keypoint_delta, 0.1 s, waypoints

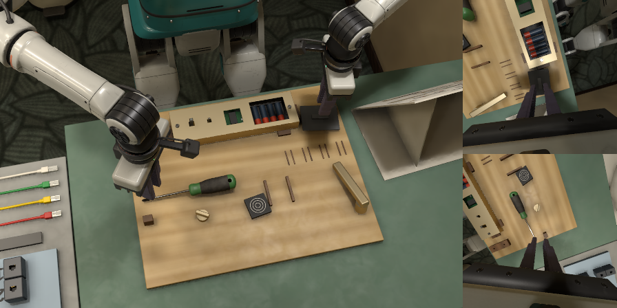R -126 952 407, 0 100 0, -33 0 -94, 18. L 233 1026 642, 0 100 1, -4 -1 100, 21. Base. Camera 1904, 2 89 45, 100 -3 0

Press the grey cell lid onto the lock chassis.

R500500500500500500501500500 L500508500 B500500500
